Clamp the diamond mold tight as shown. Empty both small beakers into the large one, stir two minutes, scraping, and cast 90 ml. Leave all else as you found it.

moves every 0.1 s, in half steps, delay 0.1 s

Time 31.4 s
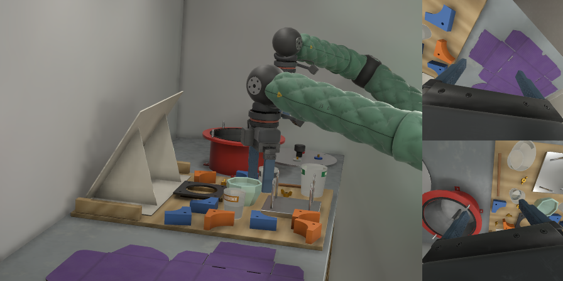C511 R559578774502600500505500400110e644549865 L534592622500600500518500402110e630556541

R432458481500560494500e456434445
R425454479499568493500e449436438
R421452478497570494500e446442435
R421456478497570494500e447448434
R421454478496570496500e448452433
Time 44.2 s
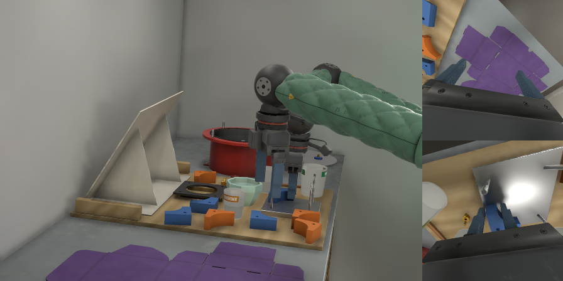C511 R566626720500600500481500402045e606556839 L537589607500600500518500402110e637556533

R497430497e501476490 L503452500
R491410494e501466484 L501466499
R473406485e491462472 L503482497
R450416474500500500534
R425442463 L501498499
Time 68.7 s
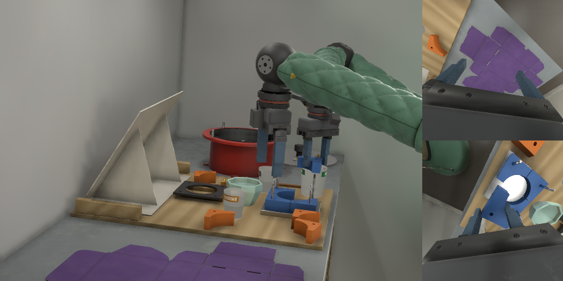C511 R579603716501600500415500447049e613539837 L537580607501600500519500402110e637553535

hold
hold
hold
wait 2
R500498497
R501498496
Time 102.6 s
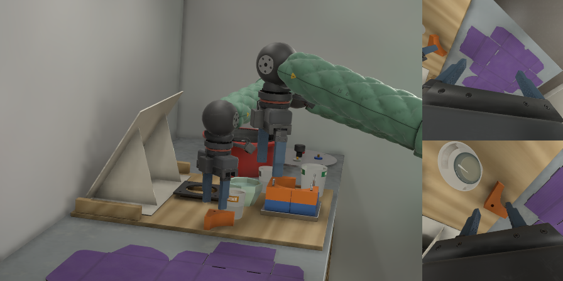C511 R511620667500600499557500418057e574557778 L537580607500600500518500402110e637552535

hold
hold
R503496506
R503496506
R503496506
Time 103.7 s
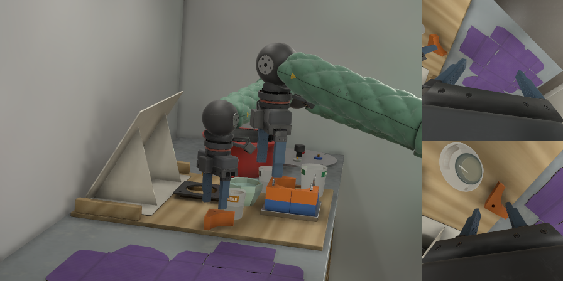C511 R511620668500600499557500418057e574557779 L537580607500600500518500402110e637552535

R501534501
R501532501501500501500
R501524504501500501460
R503512503500500500460
R503504503500500500460
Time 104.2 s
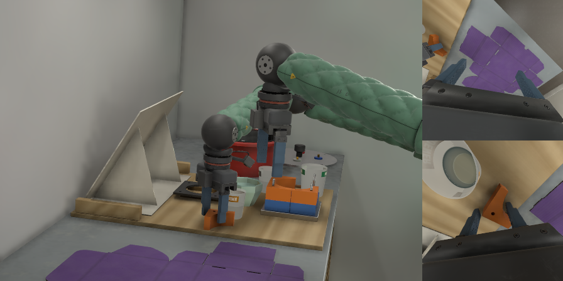C511 R511629668500600500557500418053e573561778 L537580607500600500518500402110e637552535

R501500501500500500490
R501500501500500500490
R501500501500500500490
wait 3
R501482501e498498487
R503458503e501488487
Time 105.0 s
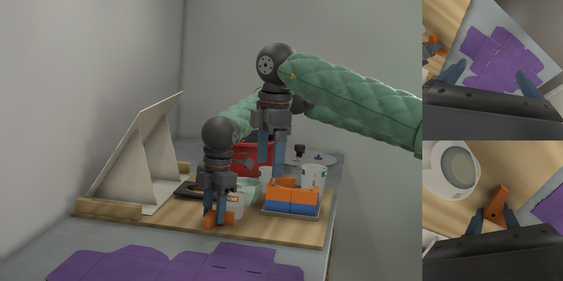C511 R511630668500600500557500418041e573561778 L537580607500600500518500402110e637552535

R504426504500502500500e506476491
R511408508500506500500e507470493
R530402521500518500500e514462511
R550414535500532500500e519464530
R566436547497544500500e525468552
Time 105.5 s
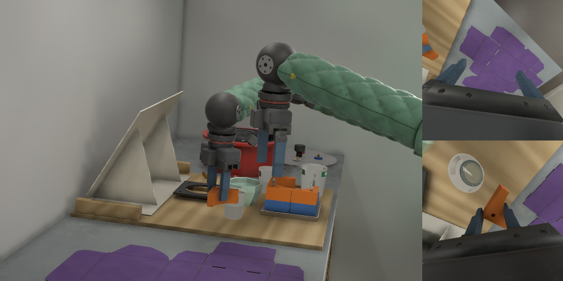C511 R514613669500600501553501415041e576552780 L537580607500600500518500402110e637552535

R577460556499552499500e526476559
R583480561499556499500e529482565
R585490561501556499500e530486566
R587492560501556499500e532488565
R587492560500558500500e535488565
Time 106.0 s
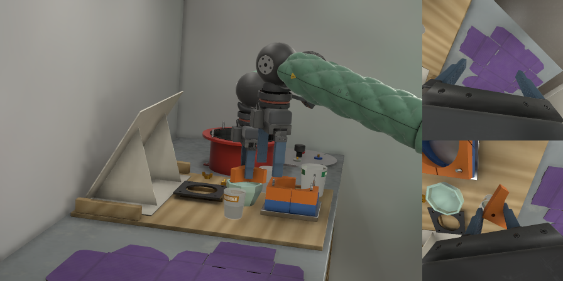C511 R533603683499600500510500401041e585543799 L537580607500600500519500402110e637552535

R588492561499558499500e537490565
R588492561499558499500e540490565
R588492561499558499500e542492560
R584492560501556499500e540494559
R584492560501556499500e542496558
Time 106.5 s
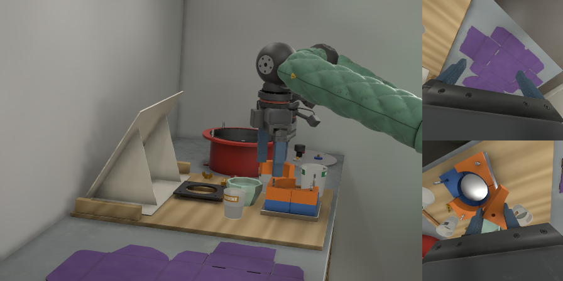C511 R555602698499600499460499408041e597539818 L537580607500600500518500402110e637553535

R584492557500556500500e544496558
R581492554500554500500e544498555
R573494549500548497500e540502548
R556500538500536497500e529504534
R538508527500524500500
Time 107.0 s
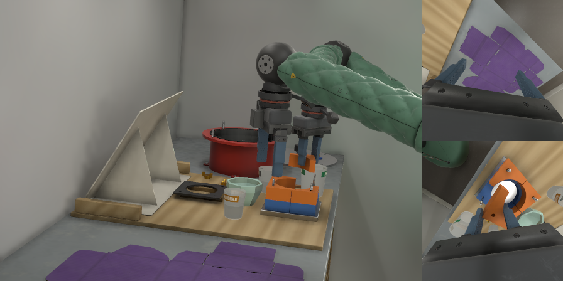C511 R575600713499600500422499437041e611537834 L537580607500600500518500402110e637553535

R520512514500512500500
R509512503
R501506499
hold
hold
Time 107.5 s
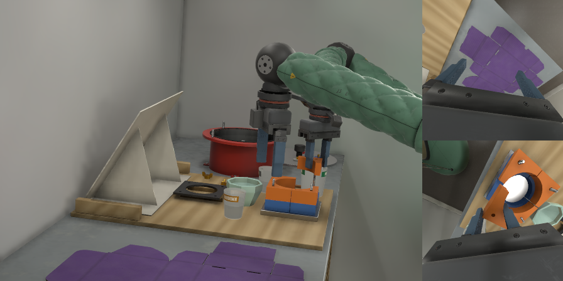C511 R580604716500600500416500446041e614538838 L537580607501600500518500402110e637553536

hold
hold
hold
R501498496
R503498494
hold
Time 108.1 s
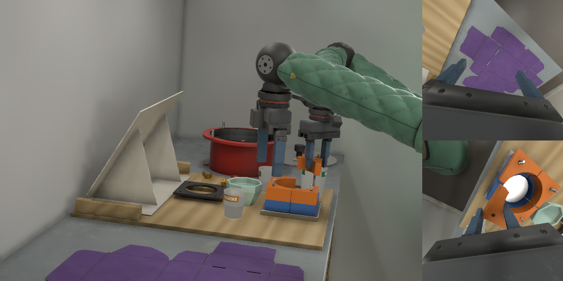C511 R580604716500600500416499446041e614538838 L537580607500600500518500402110e637553536

hold
hold
R503506500
R503514500501502499500
R503520500
R503520500
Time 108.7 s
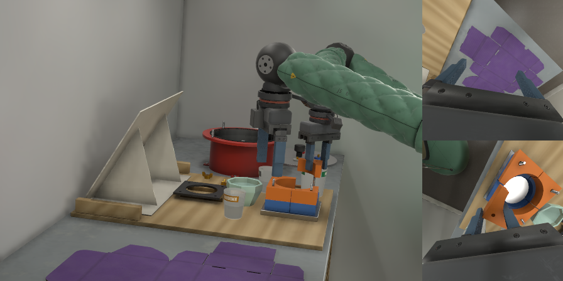C511 R580605716500600500416500446041e613539837 L537580607500600500518500402110e637553535

R504522501
R504526501
R503536500e486512492
R503542500e483514492
R503536500e483514492
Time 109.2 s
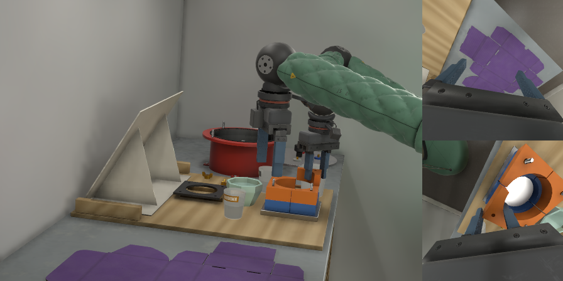C511 R580613716500600500415500447041e611541837 L537580607500600500518500402110e637553535

R503524500
R503510500
hold
hold
R504498499500500500520
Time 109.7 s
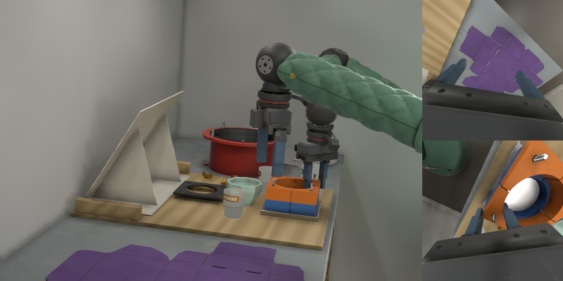C511 R580619716500600500415500447041e610543837 L537580607500600500518500402110e637553535

hold
hold
hold
R501494501
R500478500
R499460499
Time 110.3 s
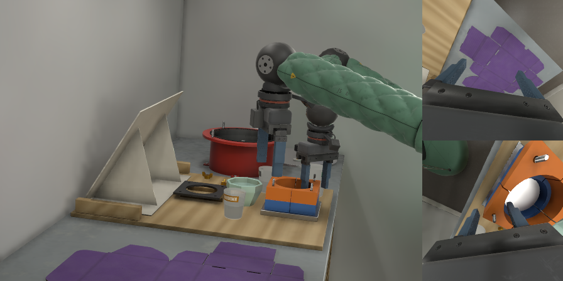C511 R580619716500600500415500447061e610543837 L537580607500600500518500402110e637553535

R490436499500502500500
R475422500500506500487e504474487
R448426499500512500500e497474480
R424442498500518500500e486480469
R405466497500524500500e473492465
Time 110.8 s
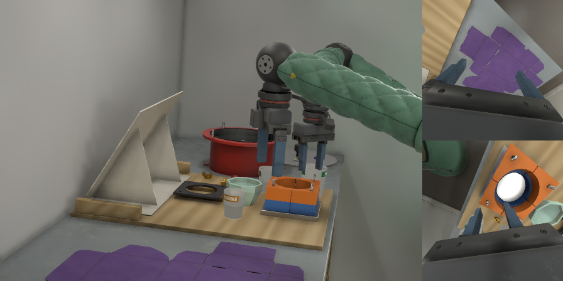C511 R575604716500600500413500450048e612538836 L537580607500600500518500402110e637553535

R398484498500526500500e467498462
R395494498501524501500e463500458
R397498500500524503500e463502455
R404504498500524503500e461506457
R414516499499522501500e461512459
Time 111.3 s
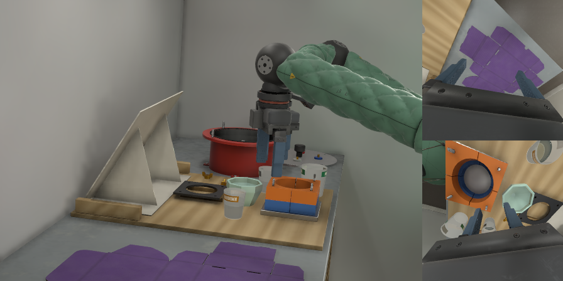C511 R549600716501600500405501470048e606536828 L536580607501600500518500402110e637553535

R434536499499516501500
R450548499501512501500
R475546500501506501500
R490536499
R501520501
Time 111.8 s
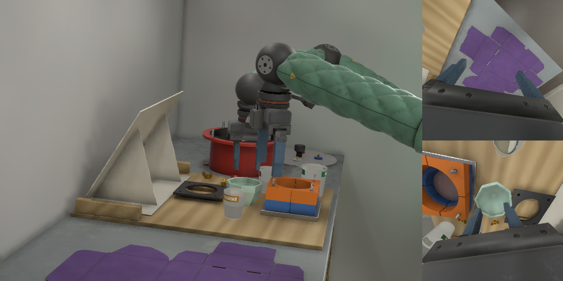C511 R532609715501600500401501483048e600540822 L537580607500600500518500402110e637552535

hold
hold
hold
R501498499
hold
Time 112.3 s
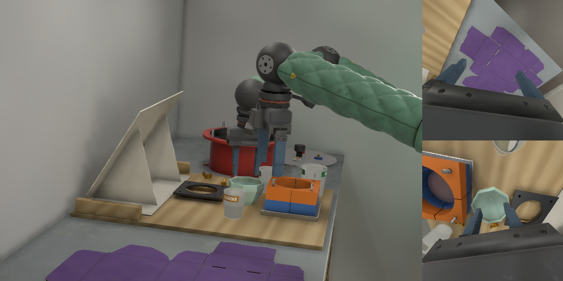C511 R532612716500600500402500483048e599541823 L537580607500600500518500402110e637552535

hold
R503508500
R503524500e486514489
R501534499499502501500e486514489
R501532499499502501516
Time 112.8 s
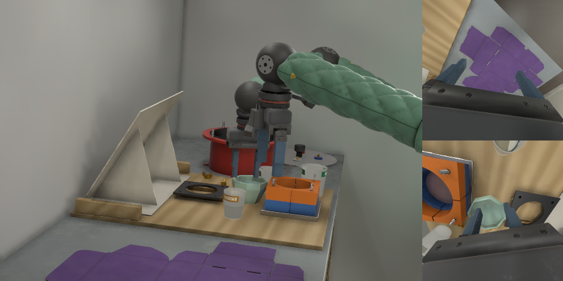C511 R532614716500600500402500483048e599542823 L537580607500600500518500402110e637553535

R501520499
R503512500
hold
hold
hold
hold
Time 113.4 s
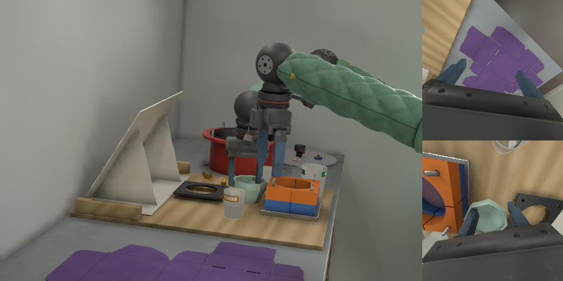C511 R532619715500600499401500484064e598544823 L537580607500600500518500402110e637553535

R503482503
R504464504500500500484
R513448515
R519450527500502500500
R517474528
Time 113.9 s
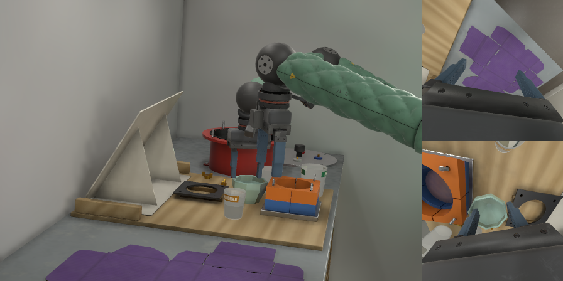C511 R534612717500600499401500484050e600542824 L537580607500600500518500402110e637552535

R513498518
R507508507503500500500
R503504503e491500489
Re491498486
hold
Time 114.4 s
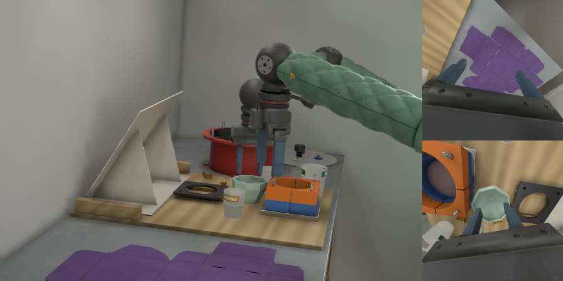C511 R535612721500600500401500484048e603542828 L536580607501600500518500402110e637553535

hold
R504510504
R509524508499500499500
R507532507
R503528503500500500516
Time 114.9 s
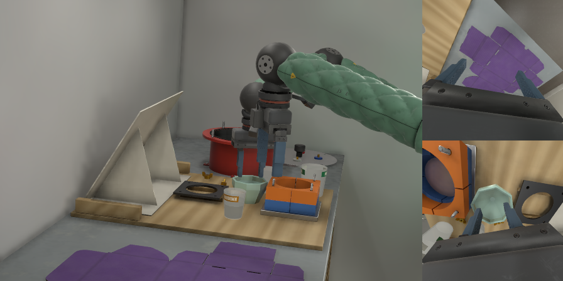C511 R536615722500600500401500484048e603543829 L537580607500600500518500402110e637553535

R503518500
R504506499
hold
hold
hold
hold
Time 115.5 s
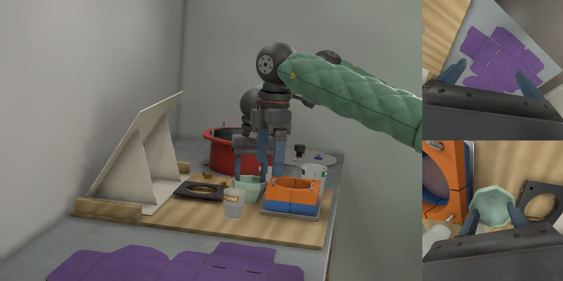C511 R536619722500600500401500485062e603545829 L537580607500600500518500402110e637553535

hold
R503478500
R503452500e497486489
R507418496e504470487
R515398490e507464484
R532394481e510462484
R552400470e508462483
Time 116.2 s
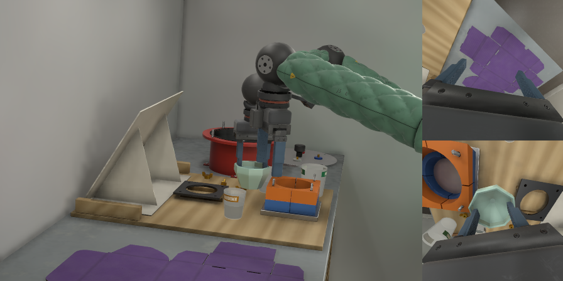C511 R537605722500600500401500484062e605539829 L537580607500600500518500402110e637553535

R573420460500498500500e507464482
R587442451e505466480
R591468450e500474477
R586488453e494480477
R566520464e487496482
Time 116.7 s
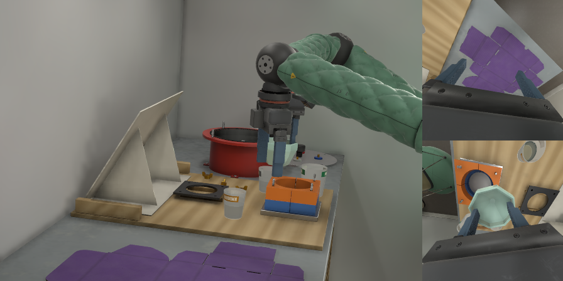C511 R555588712500600500401500484062e609529826 L537580607500600500518500402110e637553535

R542546477e480510486
R520562491e476524490
R507560499e477526492
R503544500e482522493
R501520501e487514493
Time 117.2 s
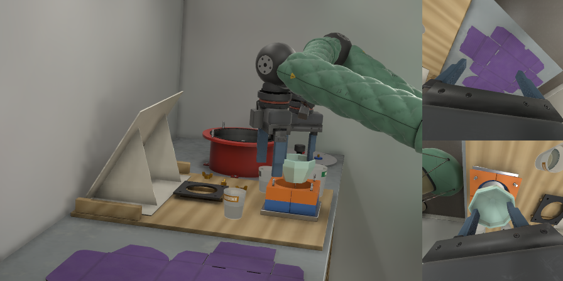C511 R565599706500600500401500483062e607531825 L537580607501600500518500402110e637553535

R503506500
hold
hold
hold
R501512501
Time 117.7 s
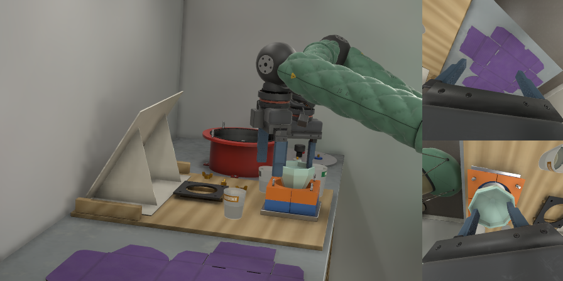C511 R565602706500600500401500484062e606532825 L537580607500600500518500402110e637553535

R503524503
R503530503
R501526501
R501520501
R503518500
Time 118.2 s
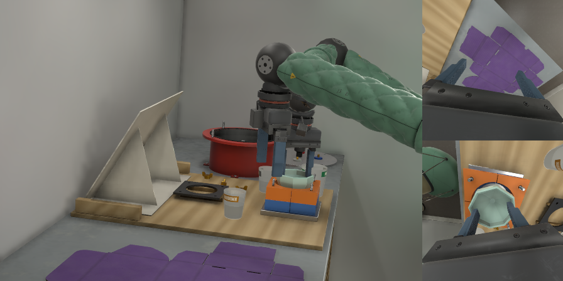C511 R565609706500600500401500484062e605535825 L537580607500600500518500402110e637553535

R503518500e487508490
R501518499e487508493
R501516499e487508490
R501516501
hold
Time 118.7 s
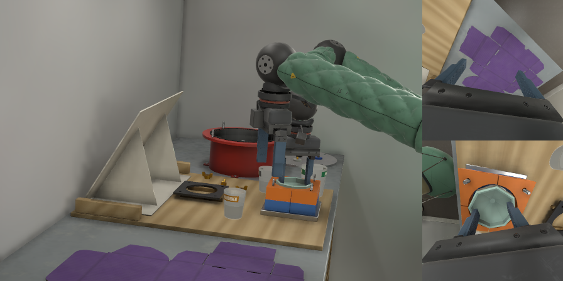C511 R565614706500600500401500483062e604536825 L537580607500600500518500402110e637553535

R503500500
hold
hold
R503498500500500500490
hold
hold
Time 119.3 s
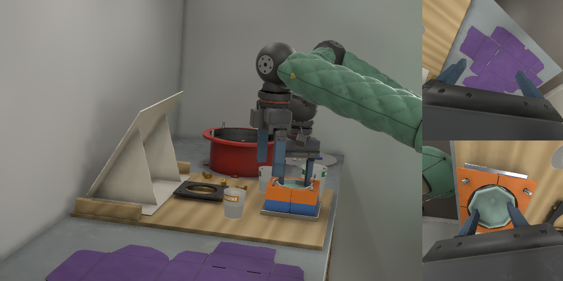C511 R565615707500600500401500484062e604536825 L537580607500600500518500402110e637553535

hold
R500486500
R499468501
R485454507500504500500
R458450520500512500500
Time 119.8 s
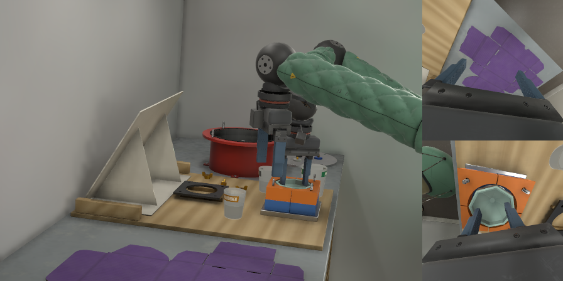C511 R565613707500600500401500484052e604536825 L537580607500600500518500402110e637553535

R430464529500518500483e497500497
R413488538500520500500e491506494
R404506541500522500500e483516492
R401516543499524501500e479524490
R404520541500522503500e476524485
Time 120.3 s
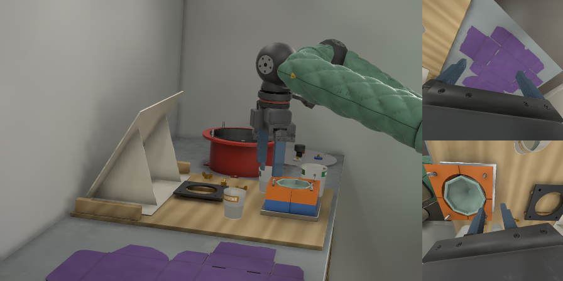C511 R546607714501600500400501499035e605536826 L537580607500600500518500402110e637553535

R406522542501522501500e472526480
R410522538501522501500e470522476
R420522533500520503500e472522478
R439522525500514503500e474520478
R463524517500510500500
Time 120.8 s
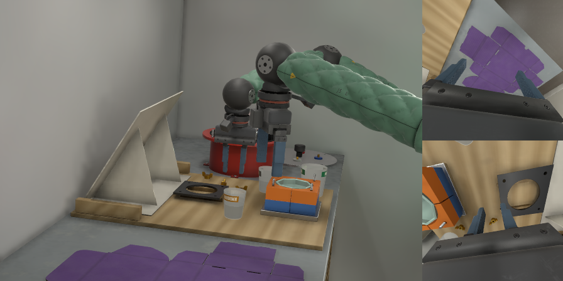C511 R522613724500600499402500518035e601541824 L537580607500600500518500402110e637552535

R482518507
R494508503
hold
hold
hold
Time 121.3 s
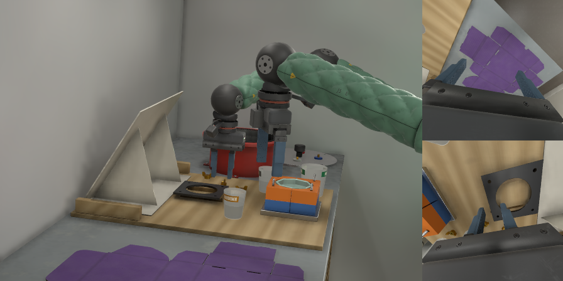C511 R517618727500600499403500522035e599543823 L537580607500600500518500402110e637553535

R501510499
R501524499
R501536499501500501500
R501536499
R503532500
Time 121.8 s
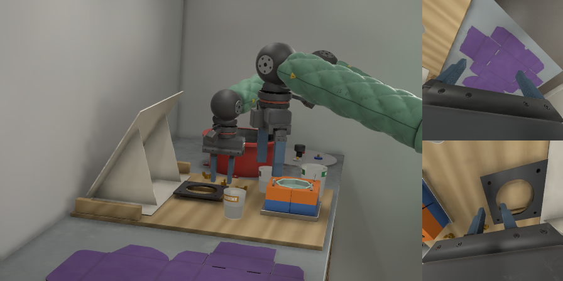C511 R517622727500600500403500522035e598545823 L537580607500600500518500402110e637553535

R503526500500500500466e486510486
R503516500e486510486
Re487508487
hold
hold
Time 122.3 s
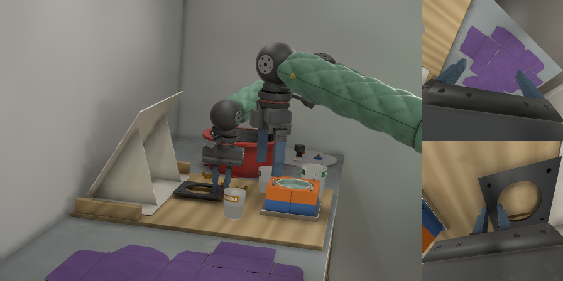C511 R517628727500600500403500522021e597547823 L537580607500600500518500402110e637552535

hold
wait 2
R501480499
R504460499
R514432494
R530416490e510472493
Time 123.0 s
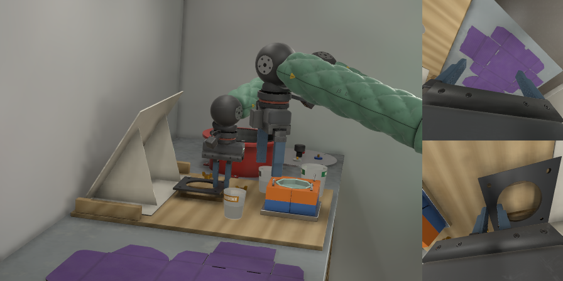C511 R517624727500600500403500522021e597546823 L537580607501600500518500402110e637552535

R551414480e514466494
R572428472e516468498
R590448465e513476501
R594466464e511480500
R597476464e508484497
